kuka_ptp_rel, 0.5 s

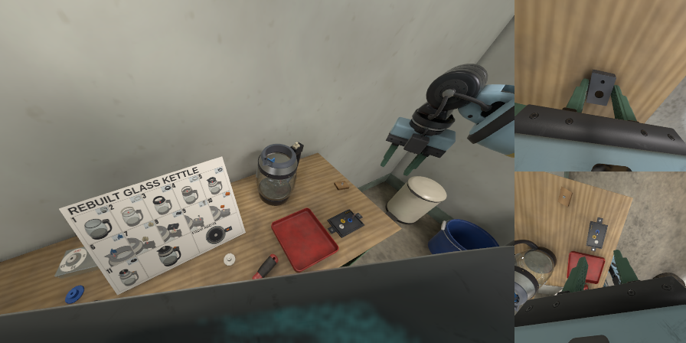R joints 95 74 -77 106 -89 100 -103, 398 -431 301, -1 -1 -100, -71 -71 1, 46. L joints 106 116 -138 72 100 -50 -111, 26 753 15, -1 0 -100, -91 -42 1, 40. Torso joints 514. Base. Camera 96 -10 641, 69 -8 -72, -12 -99 0

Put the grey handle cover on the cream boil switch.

R: PTP_REL {A1 -0.03, A2 0.07, A3 0.00, A4 -0.02, A5 0.00, A6 -0.04, A7 -0.08}
L: PTP_REL {A1 -7.01, A2 2.62, A3 10.07, A4 5.76, A5 -2.16, A6 -3.55, A7 2.82}
L: GRIP(0.2)
